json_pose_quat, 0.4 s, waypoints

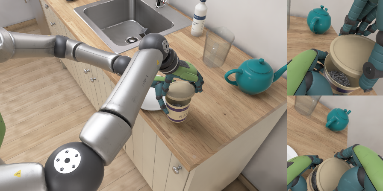R 634 187 1085, -2 2 -100, 95 33 -1, 89, tips 14 -5 125, 22 100 126, 3 97 126, -13 96 122, -27 98 106. L 633 187 997, 40 -70 -59, -87 -49 0, 68, tips 16 -7 124, 21 -90 125, 4 -90 125, -13 -84 122, -28 -85 109. Camera 498 -331 1630, 3 67 -74, 100 -4 0
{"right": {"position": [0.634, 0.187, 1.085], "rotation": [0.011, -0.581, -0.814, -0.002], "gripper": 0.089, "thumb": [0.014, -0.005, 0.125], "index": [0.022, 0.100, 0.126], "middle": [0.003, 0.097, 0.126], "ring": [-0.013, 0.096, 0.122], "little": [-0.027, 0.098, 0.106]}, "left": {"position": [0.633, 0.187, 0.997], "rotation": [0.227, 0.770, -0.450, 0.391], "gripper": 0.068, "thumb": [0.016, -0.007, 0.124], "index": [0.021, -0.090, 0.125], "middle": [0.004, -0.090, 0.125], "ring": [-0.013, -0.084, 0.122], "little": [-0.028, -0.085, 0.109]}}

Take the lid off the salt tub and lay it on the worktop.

{"right": {"position": [0.635, 0.186, 1.085], "rotation": [0.006, -0.582, -0.813, -0.002], "gripper": 0.073, "thumb": [0.016, 0.019, 0.127], "index": [0.020, 0.094, 0.127], "middle": [0.004, 0.091, 0.125], "ring": [-0.012, 0.093, 0.122]}, "left": {"position": [0.627, 0.199, 0.997], "gripper": 0.054, "thumb": [0.016, -0.032, 0.121], "index": [0.021, -0.074, 0.124], "middle": [0.004, -0.081, 0.124], "ring": [-0.012, -0.080, 0.122]}}
